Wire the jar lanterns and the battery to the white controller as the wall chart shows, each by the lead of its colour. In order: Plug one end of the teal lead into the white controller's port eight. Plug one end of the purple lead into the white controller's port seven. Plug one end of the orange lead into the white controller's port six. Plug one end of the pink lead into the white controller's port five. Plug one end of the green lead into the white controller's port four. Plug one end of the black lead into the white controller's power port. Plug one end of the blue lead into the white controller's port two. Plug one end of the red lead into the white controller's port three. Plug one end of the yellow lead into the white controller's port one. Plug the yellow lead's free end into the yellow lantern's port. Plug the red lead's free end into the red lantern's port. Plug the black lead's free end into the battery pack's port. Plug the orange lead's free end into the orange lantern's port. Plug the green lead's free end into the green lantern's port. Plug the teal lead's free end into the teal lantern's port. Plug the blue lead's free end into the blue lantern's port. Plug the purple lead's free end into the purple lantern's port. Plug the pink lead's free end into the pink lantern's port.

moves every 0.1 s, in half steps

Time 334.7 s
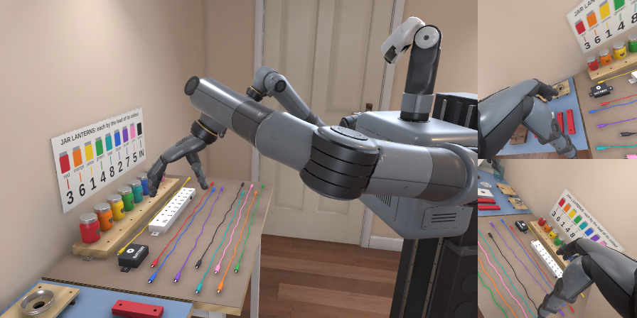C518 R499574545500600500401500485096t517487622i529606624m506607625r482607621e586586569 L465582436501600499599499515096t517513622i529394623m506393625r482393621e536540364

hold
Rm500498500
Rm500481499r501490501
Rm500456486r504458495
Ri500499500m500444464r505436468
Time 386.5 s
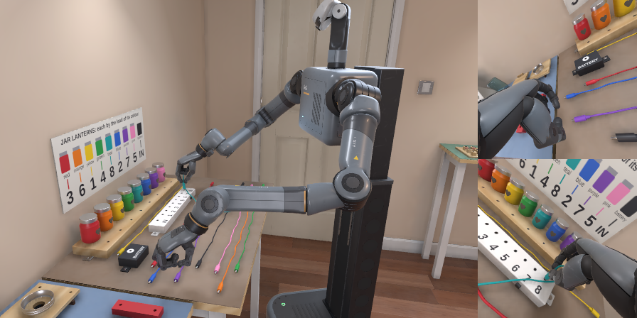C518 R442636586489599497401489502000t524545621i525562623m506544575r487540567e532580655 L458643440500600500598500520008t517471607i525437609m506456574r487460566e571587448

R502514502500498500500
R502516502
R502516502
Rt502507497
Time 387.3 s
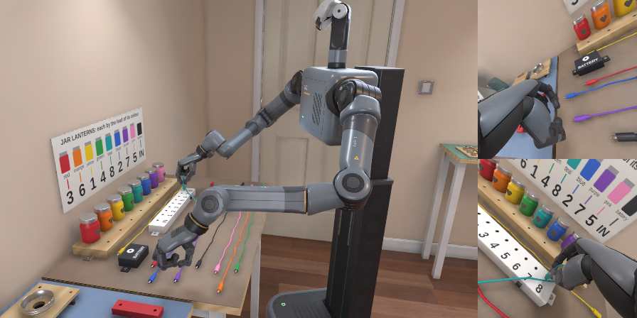C518 R442638586488599497401488501000t526546621i525564623m506544575r487540567e533581655 L458643440500600500598500520008t517471607i525437609m506456574r487460566e571587448

R504512503
R505514505
R505518505
R504524503
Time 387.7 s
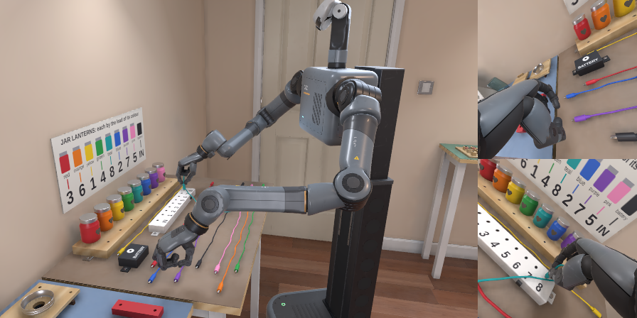C518 R442638587488599497401488501000t526547620i525564623m506544575r487540567e533581655 L458642440500600500598500520008t517471607i525437609m506456574r487460566e571587448

R502526502
R502526502
R502522502
R502516502
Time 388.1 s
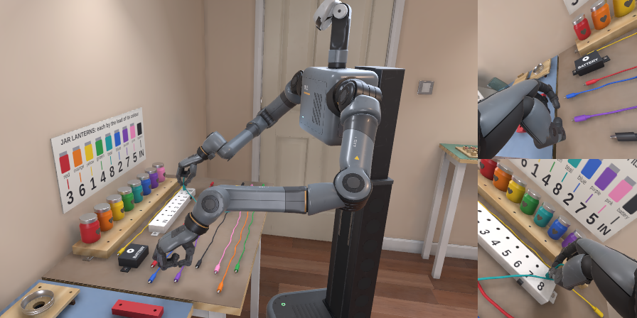C518 R442640587487599497401487501000t527548620i525565623m506544575r487540567e533581654 L458642440499600500598500520008t517471607i525437609m506456574r487460566e571587448

R502508502
R502500502
R502498502
hold
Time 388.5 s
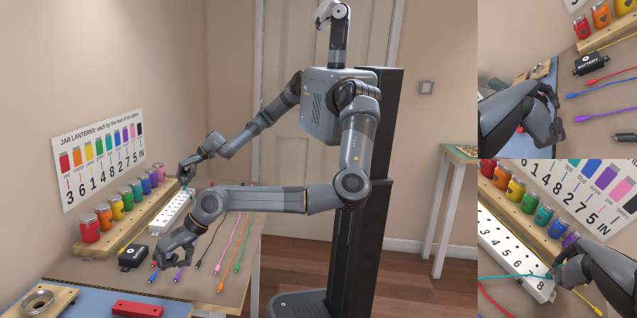C518 R442639587489599497401489501000t527547620i525564623m506544575r487540567e533581655 L458643440500600500598500520008t517471607i525437609m506456574r487460566e571587448

hold
Rt497490503i500503500
Rt498493501
hold
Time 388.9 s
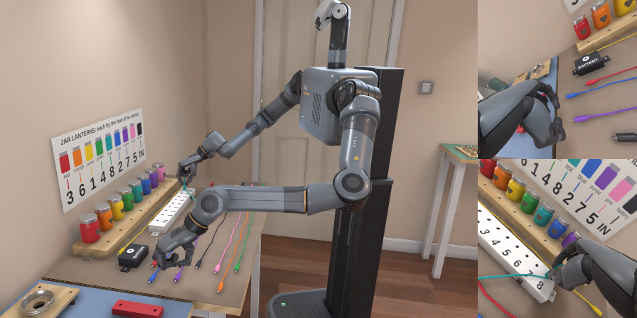C518 R443639587489599497401489501000t525542622i525566623m506544575r487540567e533581655 L458643440500600500598500520008t517471607i525437609m506456574r487460566e571587448

Rt499494501i500503500
Rt500491501i500501500
Rt500490502i500500501
Rt500490501i500498500
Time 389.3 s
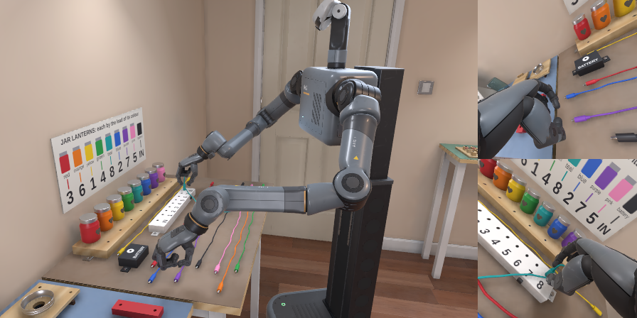C518 R443639587489599497401489501006t525533623i525568624m506544575r487540567e533581655 L458643440500600500598500520008t517471607i525437609m506456574r487460566e571587448

Rt500492501i500498500
Rt499495501i500499501
Ri500499501
Ri500500501
hold
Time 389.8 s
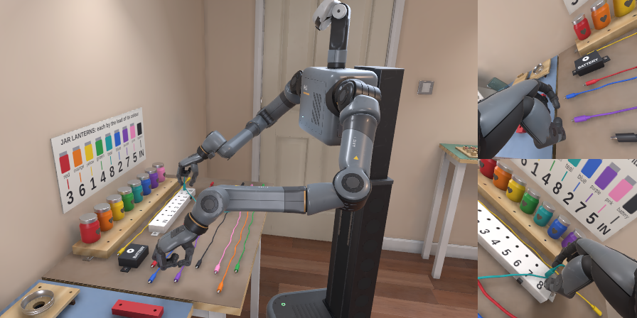C518 R443639587489599497401489501013t524526624i525567625m506544575r487540567e533581655 L458643440500600500598500520008t517471607i525437609m506456574r487460566e571587448

R500498500 L500502502
R500484500 L501518508
R498466500 L502536514500498500500
R498446502 L502544516500496500500
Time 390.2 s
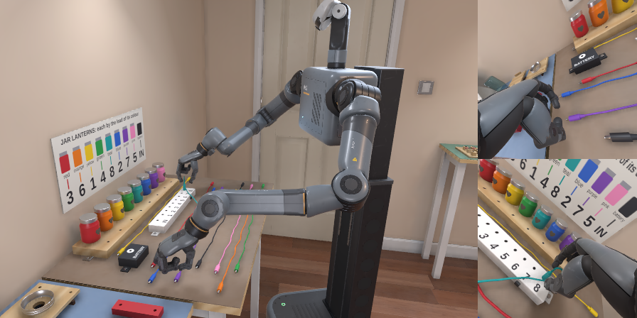C518 R442634587489599497401489501013t524526624i525567625m506544575r487540567e533580656 L458648442500600500598500521008t517471607i525437609m506456574r487460566e571589449

R500436500e490472517 L500542514500496500500
R500438500e488472514 L501536510
R500450500 L501528506
R500470500 L502522502
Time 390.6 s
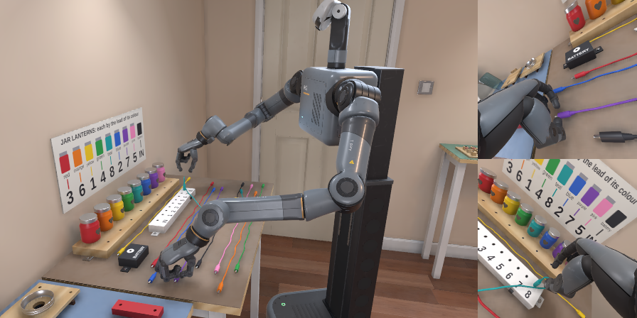C518 R442622587489599497401489501013t524526624i525567625m506544575r487540567e531575658 L458655444500600500598500522008t517471607i525437609m506456574r487460566e571592453

L500516500
L500512500
L500510500
L500508500
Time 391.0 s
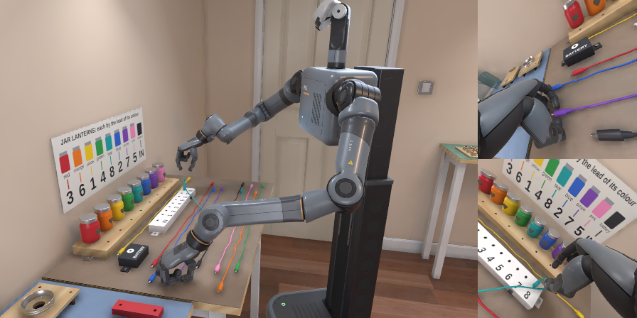C518 R442622587489599497401489501013t524526624i525567625m506544575r487540567e531574659 L458658444500600500598500522007t517471607i525437609m506456574r487460566e570592454

L500506500
hold
hold
Lt500498500i500503500
L500506500t500496500i499505500
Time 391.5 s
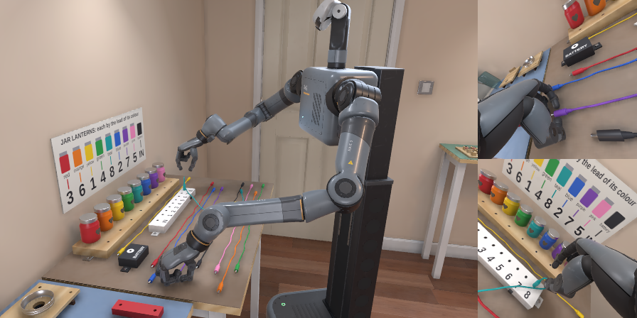C518 R443622587489599497401489501013t524526624i525567625m506544575r487540567e531574659 L458658444500600500598500522006t517470607i525438609m506456574r487460566e570592454

hold
Li500505500
Lt500498500i500504500
Lt500502500i500500501
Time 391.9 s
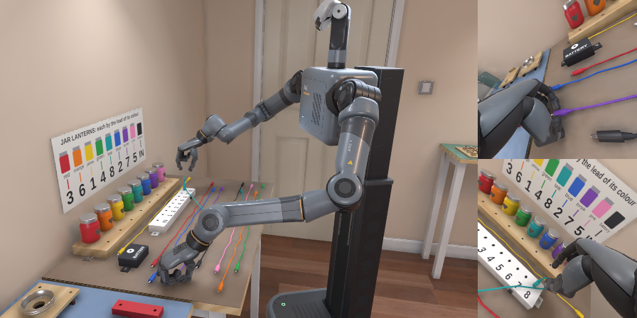C518 R443622587489599497401489501013t524526624i525567625m506544575r487540567e531574659 L458658444499600500598500522001t517467607i525443609m506456574r487460566e570592454

Lt500500499i500501499m500500499r500500499
Lt501498499i500503498m500500497r500500497
Lt501497499
Lt501496499i500504499m500500497r500500497
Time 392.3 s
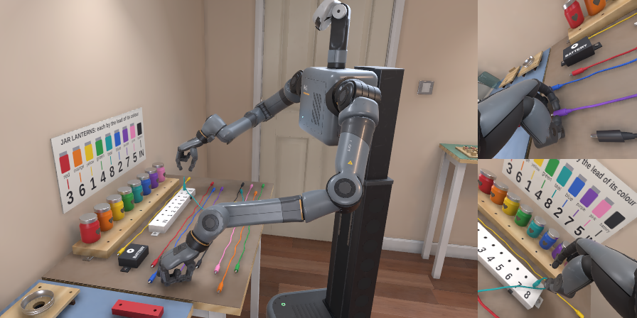C518 R443622587489599497401489501013t524526624i525567625m506544575r487540567e531574659 L458658444500600500598500522001t517468606i525444608m506456572r487460564e570592454

Lm500500497r500500497
Lm500500497
Lt501496499m500500497r500500497
hold
Lm500500497r500500497
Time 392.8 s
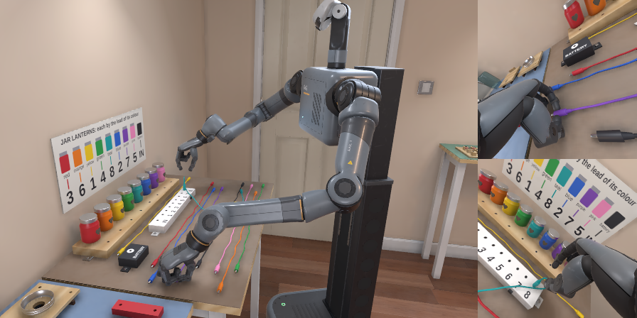C518 R443622587489599497401489501013t524526624i525567625m506544575r487540567e531574659 L458658444500600500598500522000t517467606i525444608m506456568r487460560e570592454

hold
hold
R507494479494500499500 L502488500t501494499i500506498m500499498r500499499
R512488455486500500500 L502466502t501493498i500506497m500499498
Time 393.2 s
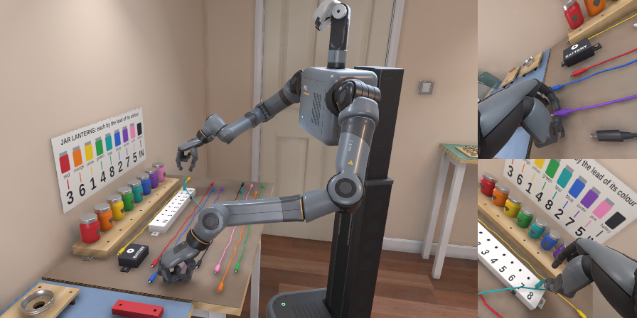C518 R443621584489599494401489501013t524526624i525567625m506544575r487540567e531575658 L458656444500600500598500522000t517467607i525445609m506456565r487459558e570592454

R519482434482498499500 L503442508t501492498i500507497
R525478423478498499500 L504426517t501492497r500499499
R528476413474498500500e494524473 L508418531504498499500i499507496m500500499
R529478407472498500500e492526469 L510420546510496497500r500499499
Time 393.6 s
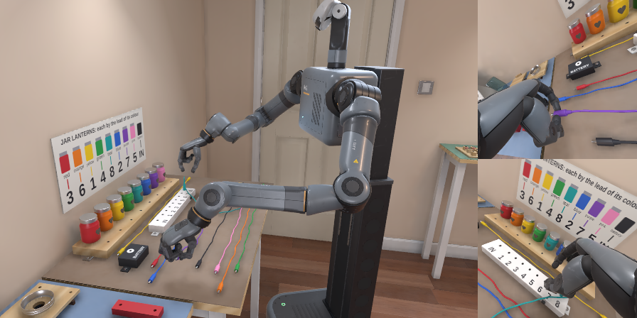C518 R449616566489597477401490502013t524526624i525567625m506544575r487540567e530580653 L459640449500600502597500523000t516466607i525445609m506455564r487458557e573590450

R527480407472498498500 L510434556520496499500
R527480407472498498500 L510450560529494498500
R530480405474498500500 L511464564535492497500
R530482405474498500500 L511472564537490497500
